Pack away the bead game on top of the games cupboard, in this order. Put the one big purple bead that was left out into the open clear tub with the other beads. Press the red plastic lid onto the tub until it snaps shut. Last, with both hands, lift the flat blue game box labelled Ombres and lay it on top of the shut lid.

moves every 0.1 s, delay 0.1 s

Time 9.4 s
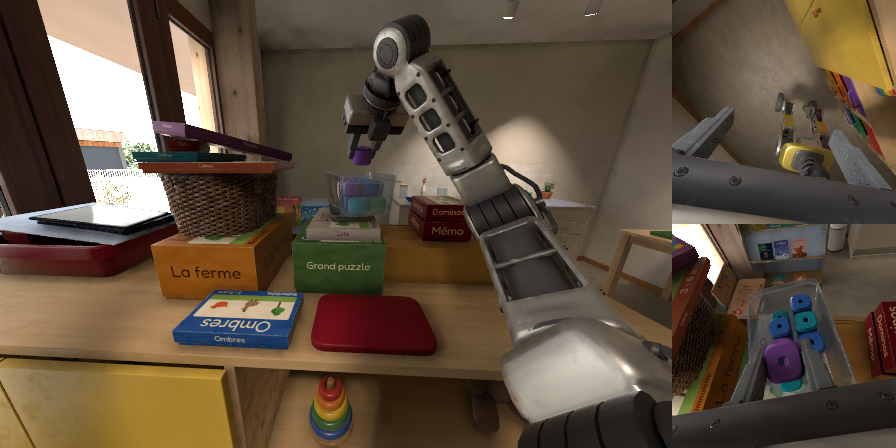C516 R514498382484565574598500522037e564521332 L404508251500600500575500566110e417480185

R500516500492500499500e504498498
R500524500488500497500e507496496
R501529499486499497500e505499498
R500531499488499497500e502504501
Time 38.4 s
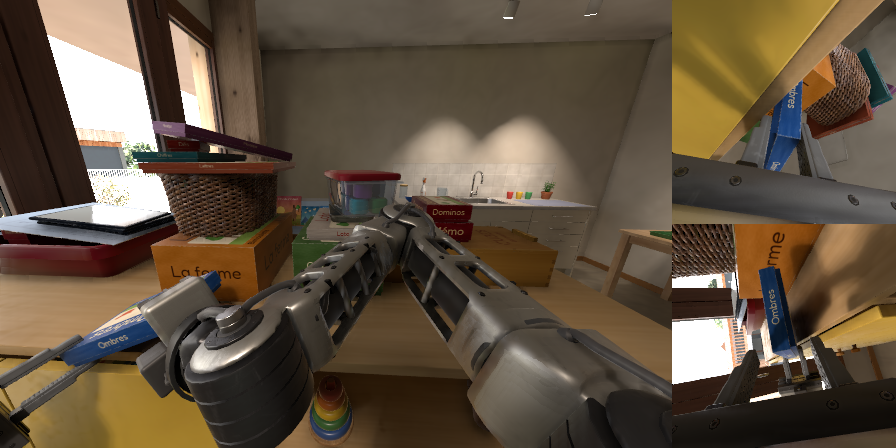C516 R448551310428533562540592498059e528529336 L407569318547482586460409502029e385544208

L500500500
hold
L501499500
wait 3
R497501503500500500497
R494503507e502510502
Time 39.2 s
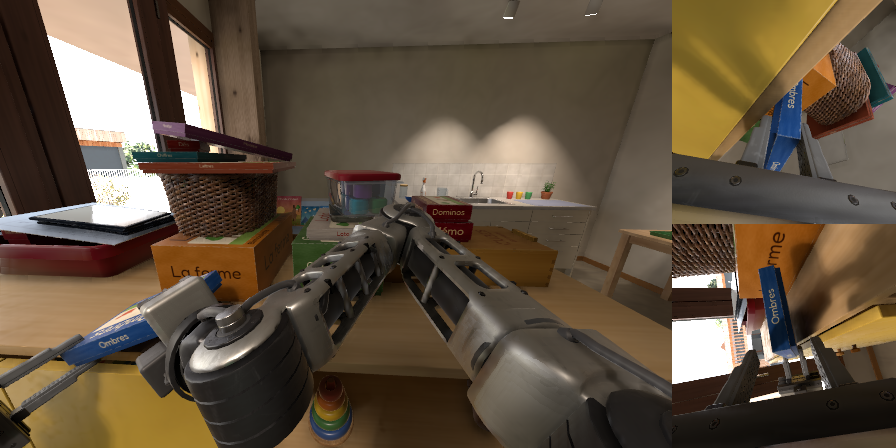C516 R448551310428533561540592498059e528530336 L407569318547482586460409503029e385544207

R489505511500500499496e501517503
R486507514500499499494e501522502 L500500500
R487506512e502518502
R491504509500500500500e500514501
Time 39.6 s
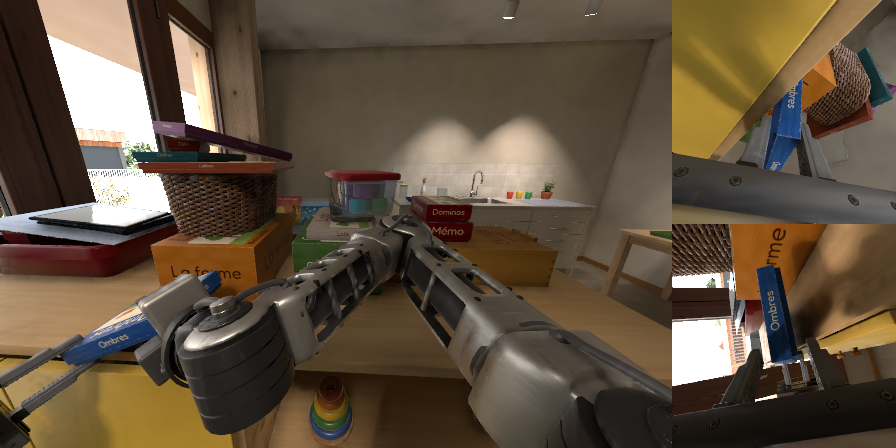C516 R443553315428534561541591498050e529537338 L407569318547482586460409502029e385544207

R495502504e499506500
R498500501500500500475e499502500 Le500497501
R499500500e499504500
Re499505500
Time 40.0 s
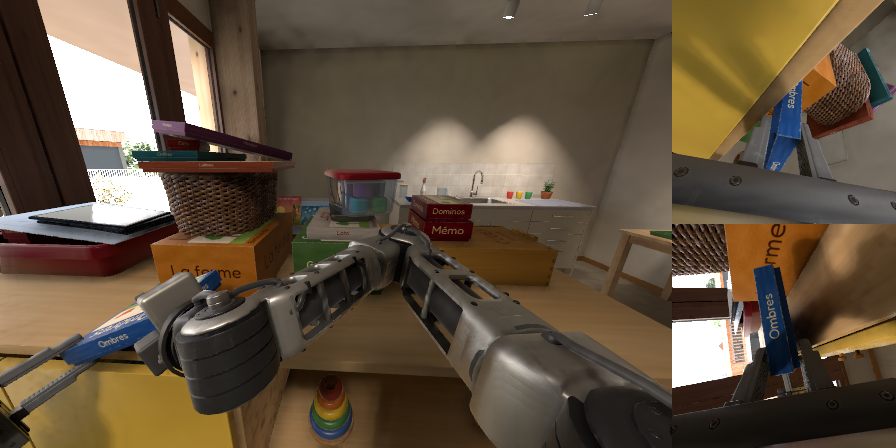C516 R442553317429534561541591498029e528539338 L407569318547482586460409503029e385544208

hold
hold
R500500500500500500506
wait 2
R503494501500497502500e510508502 L503492497500497501500
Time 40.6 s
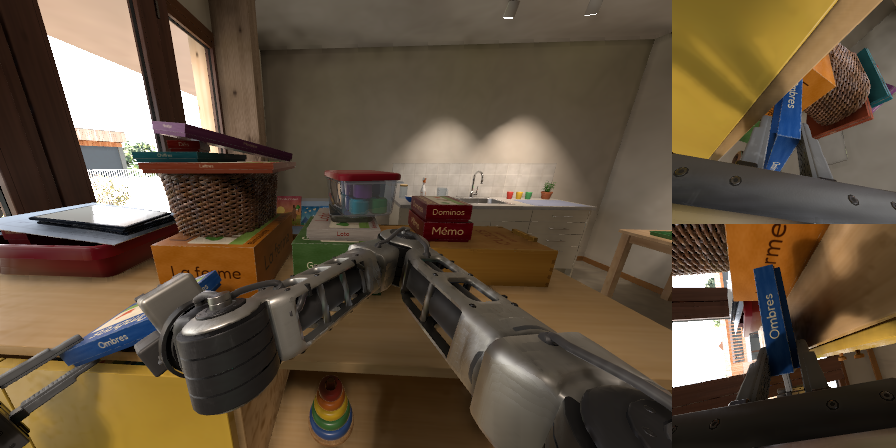C516 R441554317428534561541591498029e528540338 L407569318547482586460409502029e385544208

R507487502499494504500e523514504 L506482494500494503500
R512479504498490506500e537515503 L510470491499490506500
R514475505498488507500e546511501 L512465490499488507500
R512477505499489507500 L512468490500490506500
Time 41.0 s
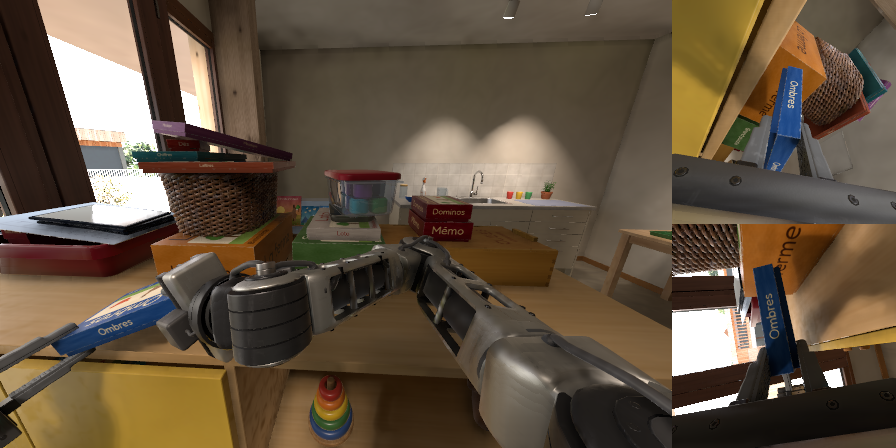C516 R446546318418529549534594501029e543546339 L411558315535487593467406499029e383540197

R509482504500492505500 L510475491500492504500
R507485504500493504500 L508479493500493503500
R507485504499494504500 L510478493501494504500
R508485504499494505500 L512477493500494504500e501476495
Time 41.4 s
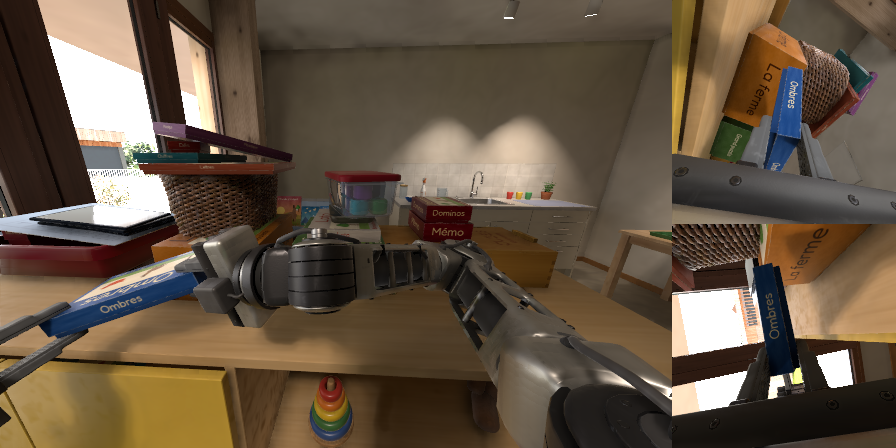C516 R450539320411524538527596504029e557545337 L414549312524490596474404497029e383542190

R508485505499494505500 L512477493500494504500e503460499
R507485505499493504500 L511478494500493504500
R509482507499491505500 L514474494500492505500
R513478508499489506500 L519467494499489506500
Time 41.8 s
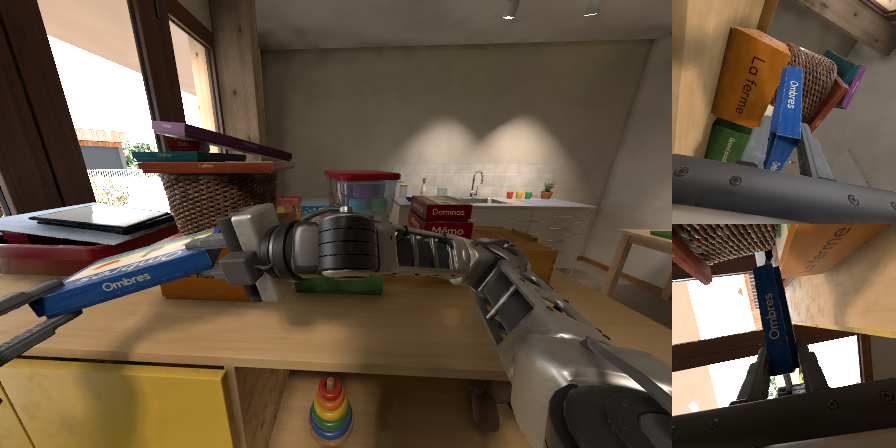C516 R453532321406519528521598505029e566544334 L418540309515492599480402495029e384528189

R519476510499490507500 L525465496499489507500
R523476510499493506500 L529466499499492506500
R527476510499497504500 L531470504500497504500
R532477510499500503500 L534472508500501503500
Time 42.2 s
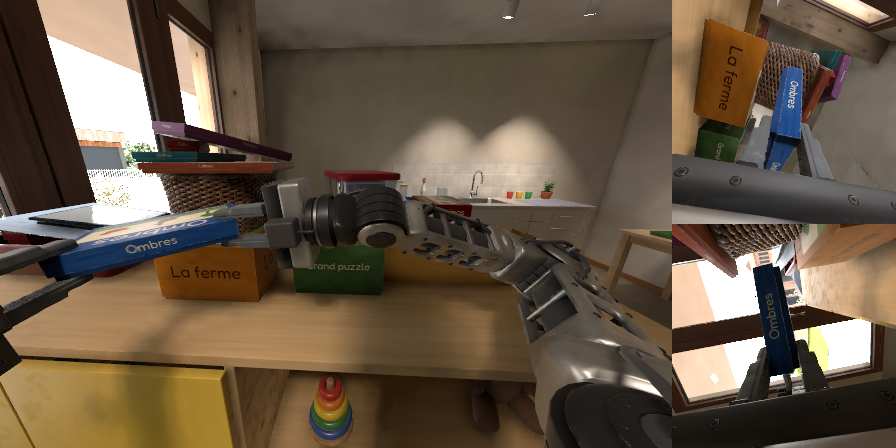C516 R463521325401509514510599505029e585541324 L430525308501496600490401496029e396501195

R537478511499502503500 L538474511500502503500
R540479512499503502500 L541475513499503502500
R541480513499503502500 L542475514499503502500
R541480513499502502500 L541475514500503502500
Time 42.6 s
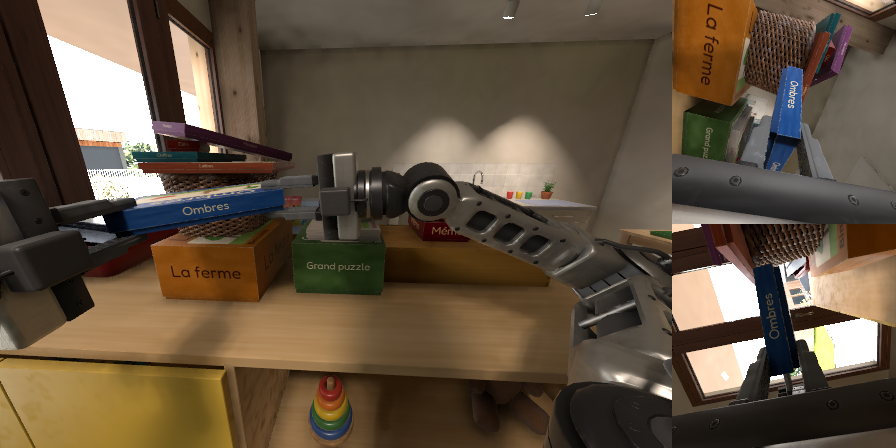C516 R478513329401507516507600504029e595540315 L444516313502497600493400497029e405491201

R542480512499502502500e521505472 L542475514500503502500
R542480512499503502500e515510478 L542475514500503502500
R541480512499503502500e511512482 L542475514499503503500
R541481513499502502500 L541476514
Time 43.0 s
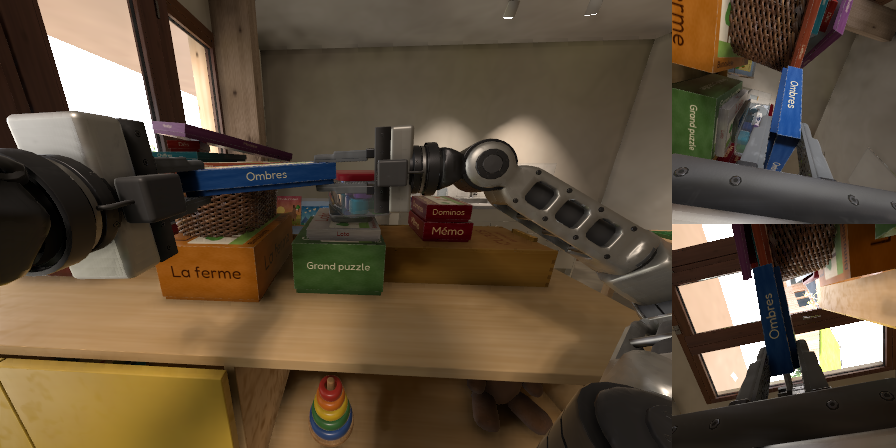C516 R498503335402503518504600502029e605543301 L464504319505499600497400499029e424478208

R539483515499502502500 L540478516500503502500
R537486518499503502500 L538481519500503502500
R533490521499504502500 L533485524500504502500
R530494524499506501500 L529490530500507501500e513506527
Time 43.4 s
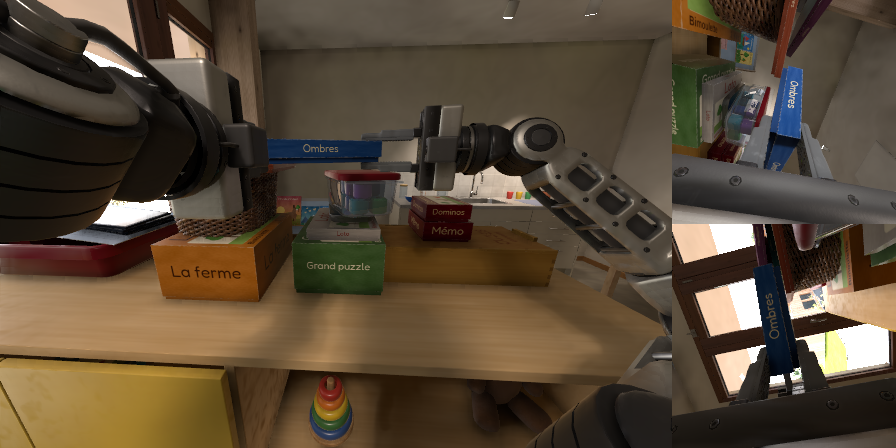C516 R512497341402501521501600501029e607545297 L478497326508500600500400500029e437474212

R526499528499508500500 L523496538500509500500e502514536
R521504533500509500500 L519502543500510500500e498521542
R519507536500510500500 L517505547501510500500e501524543
R519508537500510500500 L517506548501510500500e504528544
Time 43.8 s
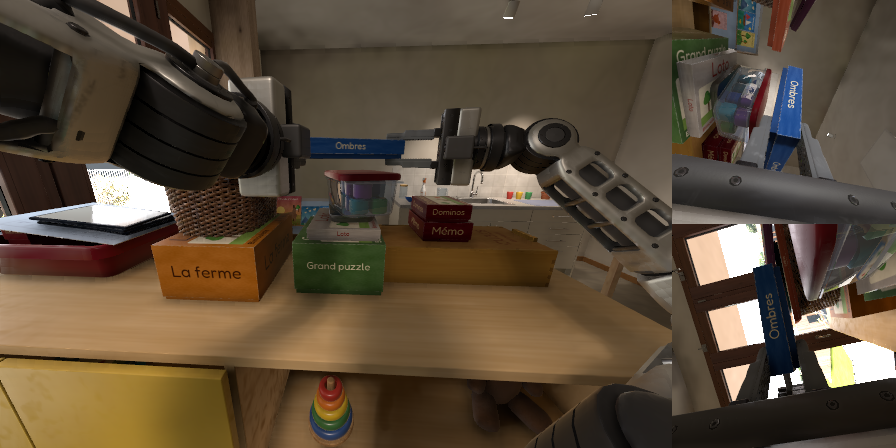C516 R525497355406500533500600500029e609546295 L489497345522501598500400501029e442481230

R516507532500509500500 L514506542500508500500e505529538
R511506525500507500500 L510505532500506500500e505525530
R506504516 L506502520501504500500e504516518
R502501507500502500500 Le502507508
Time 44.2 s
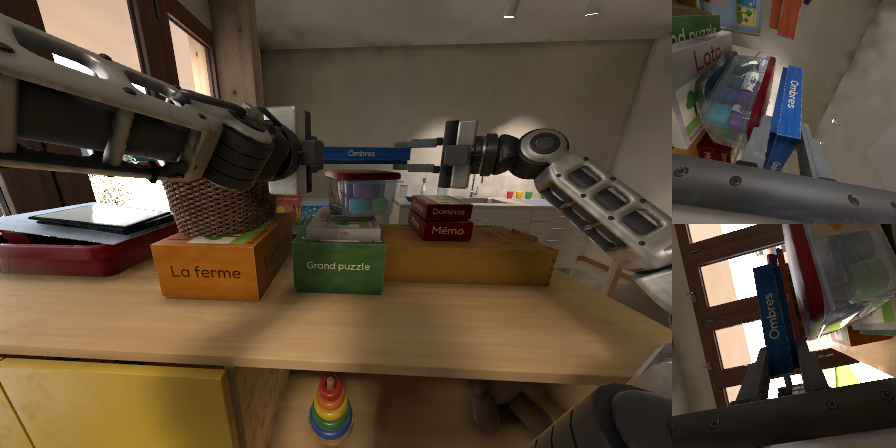C516 R530499365409500542500600500029e608546295 L493499358530501595501400501029e443490241

R500501501 L500500501
hold
hold
hold
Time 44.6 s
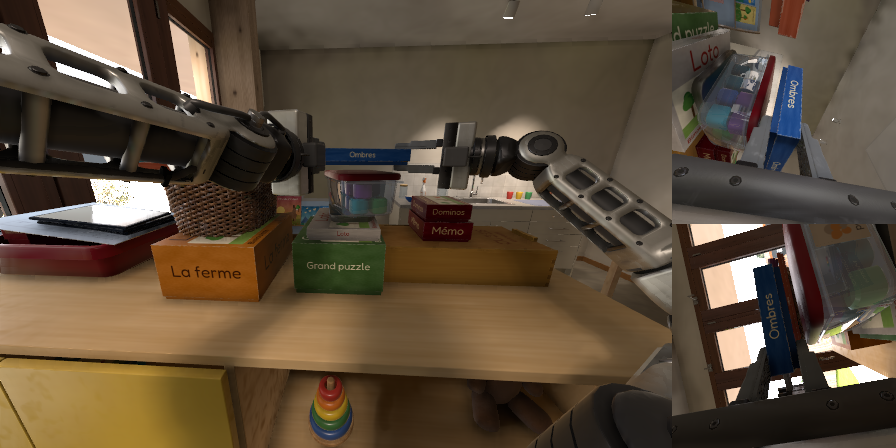C516 R530499366409500542500600500029e608545295 L493499359531501595501400500029e444491243

L500499500
L500499500
R500502500 L501501500
R501505499 L501504499
R501509498 L502508498
R501510498 L502509498
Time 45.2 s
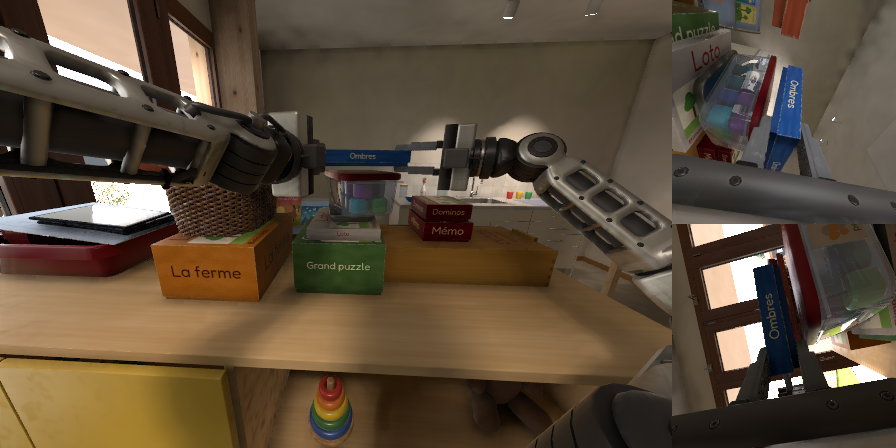C516 R530500366409500542500600500029e609546294 L494500359531501595501400500029e443492243

R501509498 L502508498500500499500
R501506499 L501505499500500499519
L501502499
R499501500
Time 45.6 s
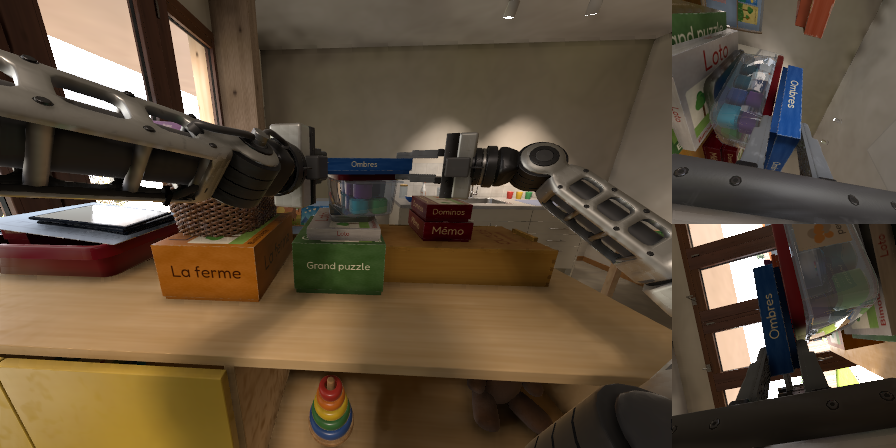C516 R531503365410500543500600500029e609547292 L494503358531500595500400500048e442493244

hold
R501501501 L499500499
R507500502 L497500493
R514500504500499500500 L494500485
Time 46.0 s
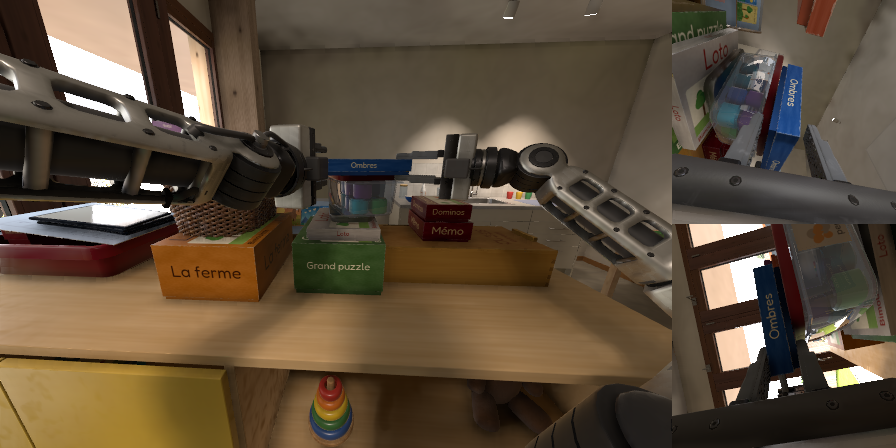C516 R531503365409500543500600500029e610547292 L494503358531500595500400500048e441492243

R522500506500498500500 L492500476
R525500510500498500500 L490500470500500500513
R517500517500498499500 L490500467
R505500523 L490500467500500500526
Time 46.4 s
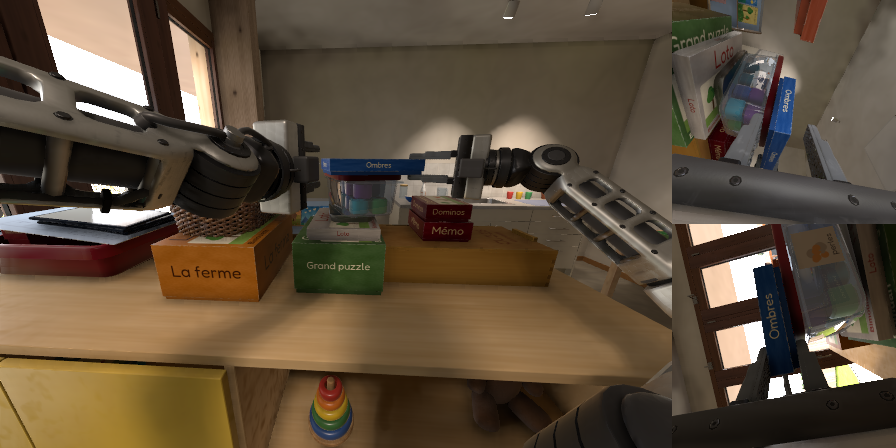C516 R540503369408500540500600500029e609548294 L490503347531500595500400500061e433488235

R497500528500499500500 L489500468
R494500530 L489500470500500500508
R493500531 L492501475
R494500530500500500500 L495501483
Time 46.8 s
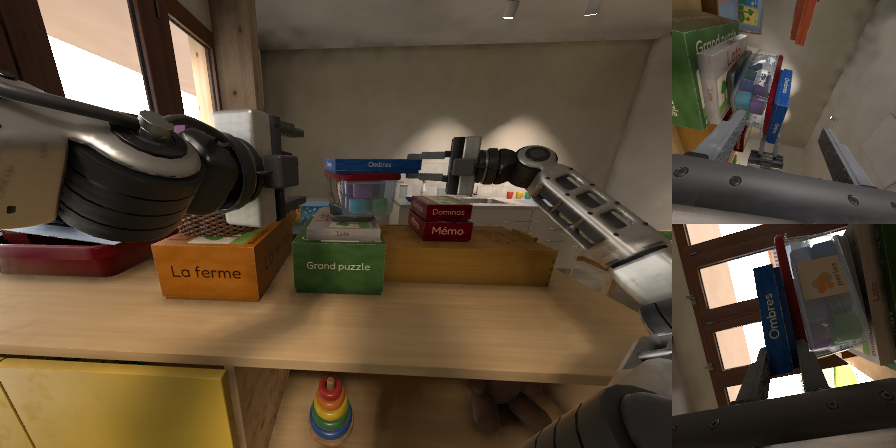C516 R539503381408500538500600500029e604544304 L486503333531500595500400500084e426484225

R495500524 L497500492
R497500517500500500519 L499500498
R499500508500500500500
hold
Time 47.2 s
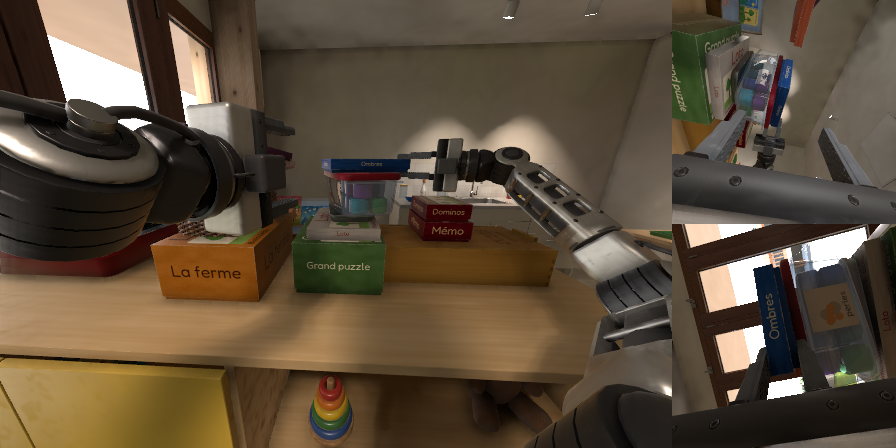C516 R537503390407500537501600500048e600542310 L485503330531500595500400500084e425484223

R500500500 L500500500
hold
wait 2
R501500499
R508500497
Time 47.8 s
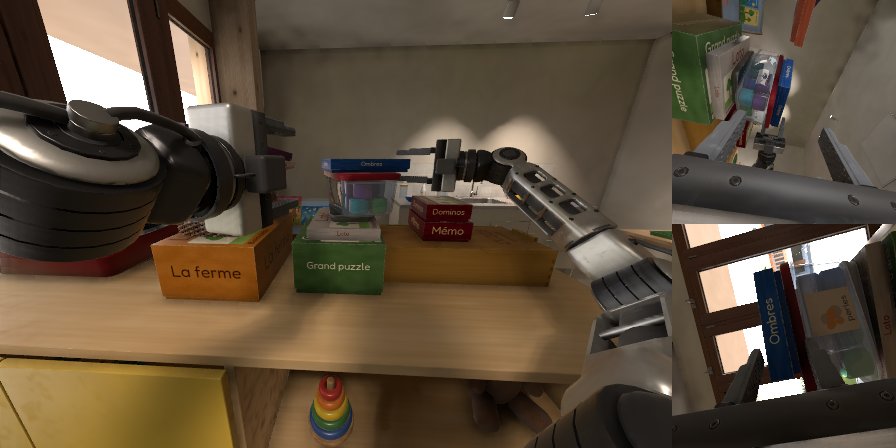C516 R537503390407500538500600500048e600542309 L485503330531500595500400500084e425484223

R516500494500500500503
R526499490
R532499486500500500522
R536500485
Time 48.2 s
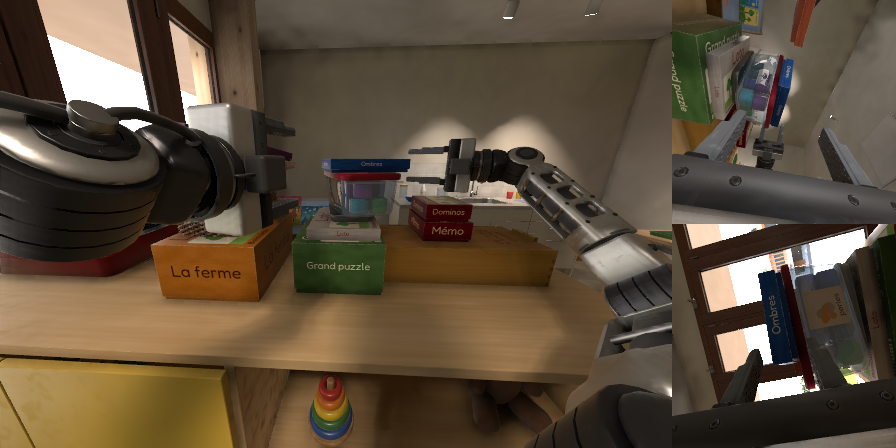C516 R545503387407500538500600500066e602543307 L485503330531500595500400500084e425484223

R535500486500499500511
R528500489e502507494
R520500492500500500500e502505496
R510500496
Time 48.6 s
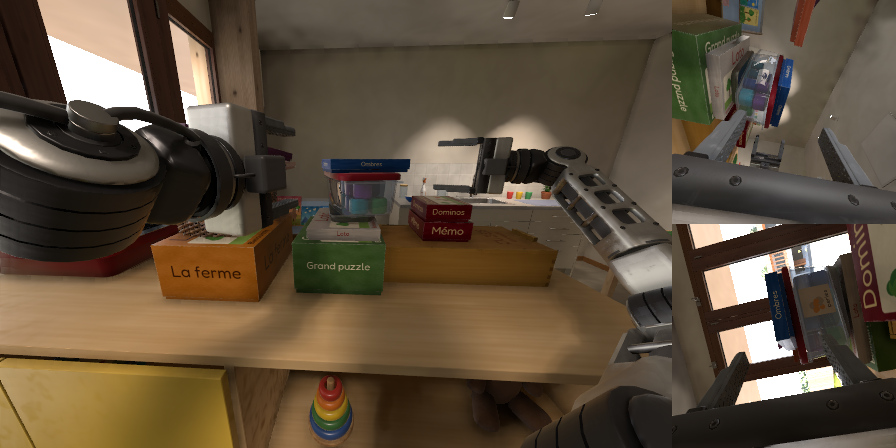C516 R559503381407500537500600500084e604545302 L485503330531500595500400500084e425484223

hold
hold
hold
hold
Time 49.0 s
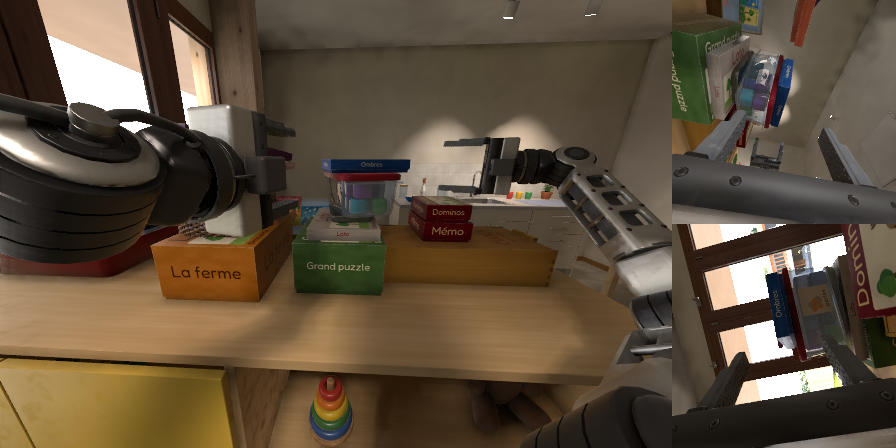C516 R560504380407500537500600500084e605546302 L485504330531500595500400500084e425484223

R500500500
hold
hold
hold
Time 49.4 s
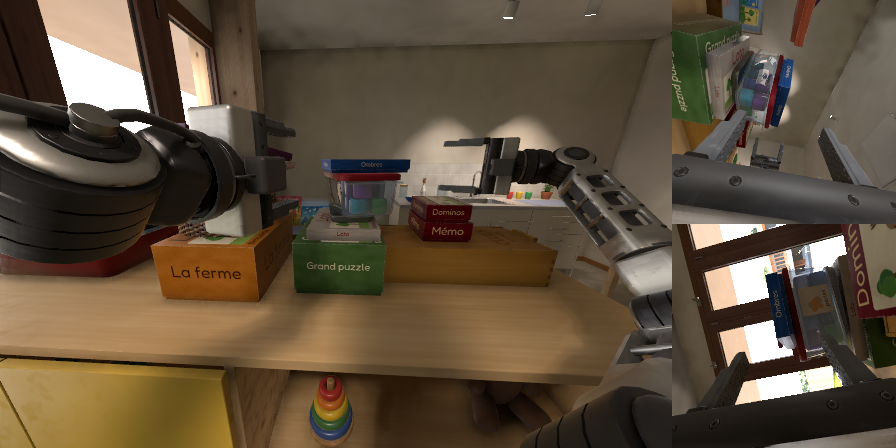C516 R560504380407500537500600500084e605546302 L485504330531500595500400500084e425484223

done
